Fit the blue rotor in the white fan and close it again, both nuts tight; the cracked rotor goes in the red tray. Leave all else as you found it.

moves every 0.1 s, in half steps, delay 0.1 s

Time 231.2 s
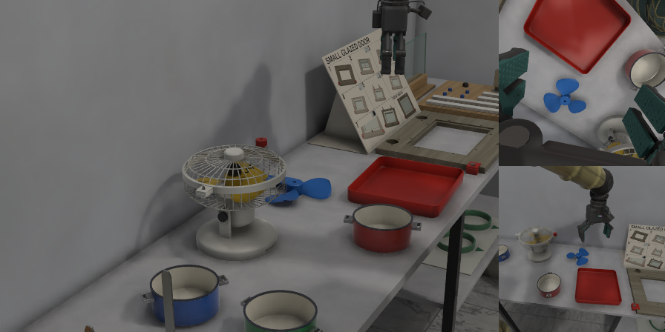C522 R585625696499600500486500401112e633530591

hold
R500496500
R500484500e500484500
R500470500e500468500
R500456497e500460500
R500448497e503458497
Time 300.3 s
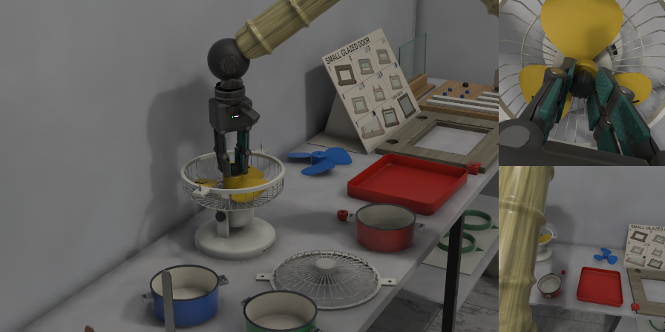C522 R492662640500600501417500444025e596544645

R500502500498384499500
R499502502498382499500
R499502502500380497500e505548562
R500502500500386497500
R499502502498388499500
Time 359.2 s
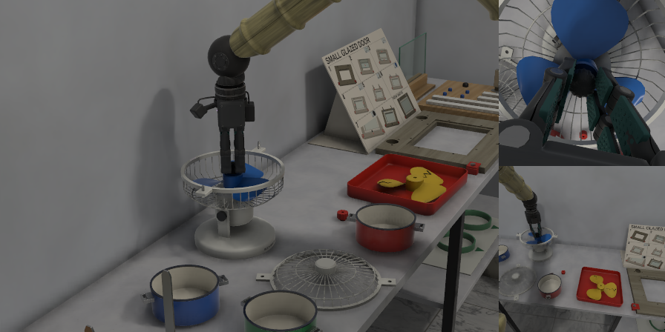C522 R492660641500600500497500600028e585538601

Re504498505
hold
R502500501500494500500
R502498501500470500500
R500494500500442500500
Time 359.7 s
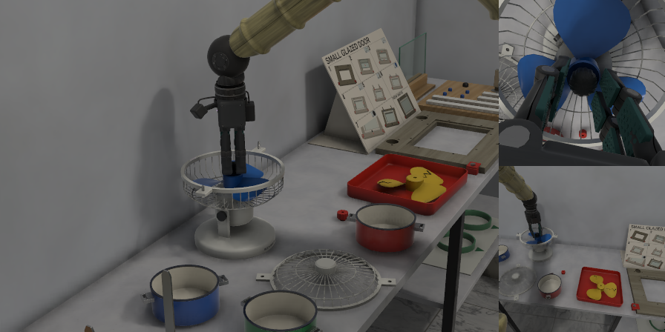C522 R493660641500600500492500600037e586537602

R502492501500414500500
R498492499498398499500e524494574
R498494499498390499500
R500498500497390500500
R501500498497392500500
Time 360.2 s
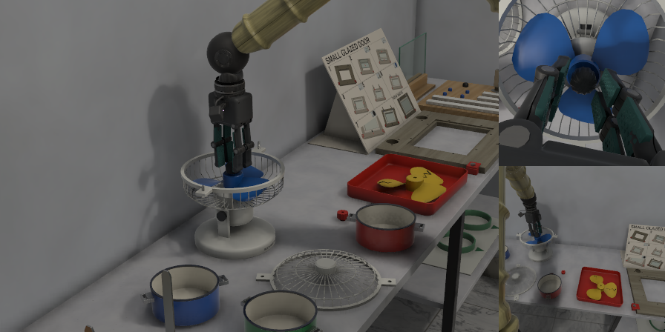C522 R493659641500600500412500547037e592536622

R498500499500392500500e518514577
R498500499500390500500
R500500500498390499500
R500500500498390499500
R500500500498390499500e516530573
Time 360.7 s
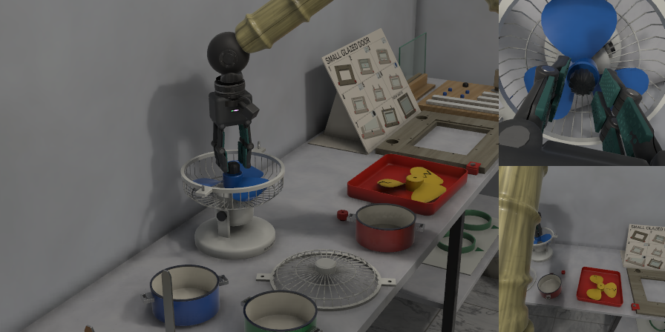C522 R493659641500600501415501447037e596541641

R500500500498390499500
R500502500498390499500
R498500499500392500500e512536560
R500500497499390502500
R500500500498388499500
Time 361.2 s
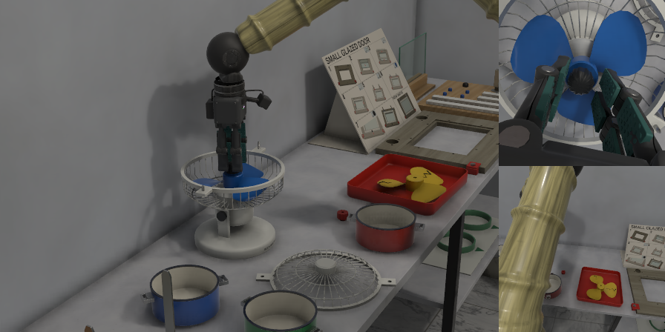C522 R492659641500600501493501400037e599548655

R500500500498390499500e506540548
R498500499498392499500
R501500498500392500500e505540542
R501500498500390500500
R500502500498390499500
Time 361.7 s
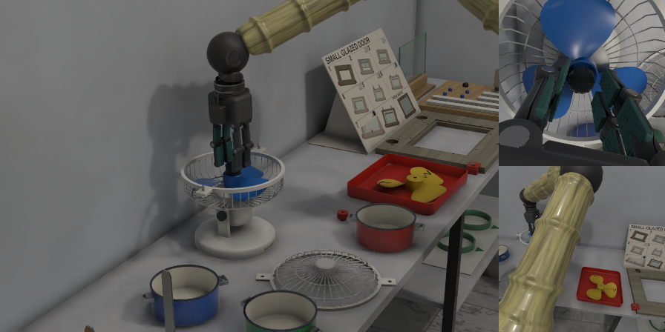C522 R493659641500600501588500453037e602561670

R498500499498392499500e504538531
R498500499500394500500
R500500500500396500500e502534527
R501500498498396499500
R500502497498394499500
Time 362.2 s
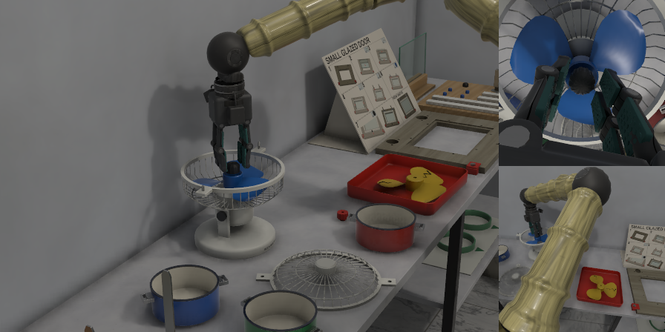C522 R492659641500600501591499541037e602569677

R500502500500396500500e502532520
R500502500500396500500
R500506500498396499500e499532517
R498506499498404499500
R498508499500420500500e500526513
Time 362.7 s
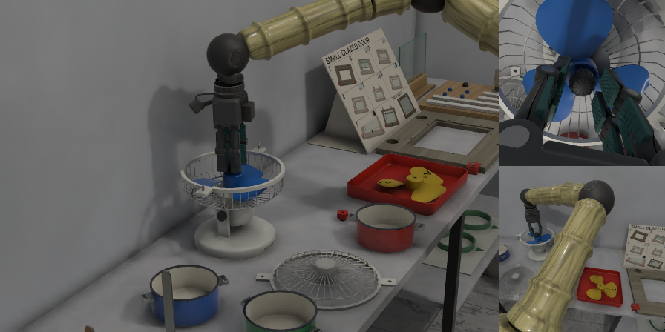C522 R492660641501600500515500599037e602577682

R501504498500446500500
R501502498500478500478
hold
hold
hold
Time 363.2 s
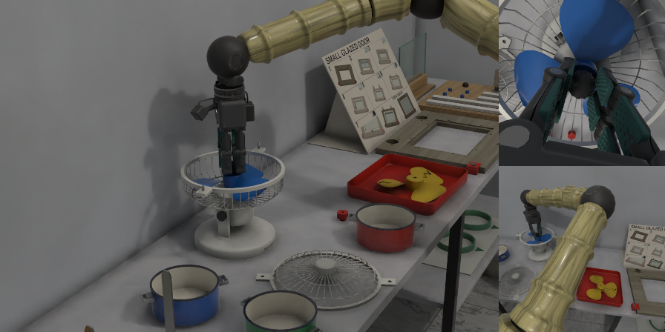C522 R492661641500600500483500599026e602581683

hold
hold
R501500498500530500500
R501500498500560500500
R500500497500584500500e499484492
R500500497500598500500
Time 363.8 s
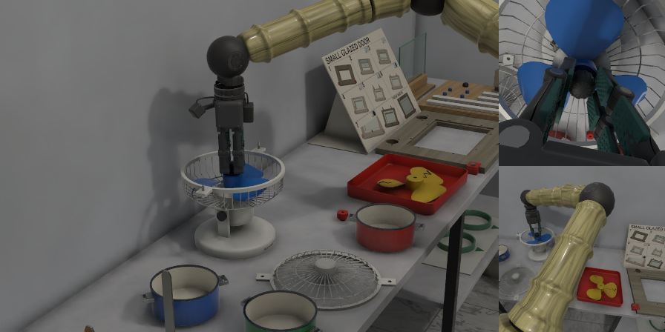C522 R492661642500600500513500599026e602579682

R500500497502604501500
R500500497502604501500e501470483
R500500497502604501500
R500500497502604501500e498472480
R500500497502604501500
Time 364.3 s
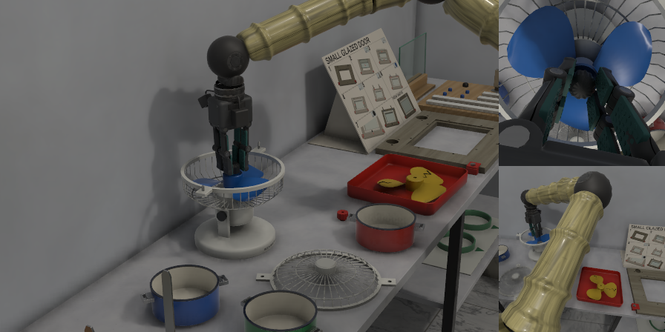C522 R492661642500600500590500543026e602571678

R500500497500604500500
R500500497502608501500e496466472
R500500497502608501500
R498500496502610501500
R498500496502610501500e492462461
